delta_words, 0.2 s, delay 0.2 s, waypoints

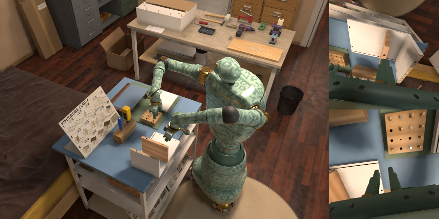R -63 1417 1425, -1 100 -1, 36 1 93, 22. L 13 1323 1133, -28 95 14, -45 0 -90, 0. Base. Camera 1562, 0 69 72, 100 0 0

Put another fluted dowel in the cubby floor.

R right 20 down 50 away 110 tipright 1 L right 1 tipaway 0 B500500500
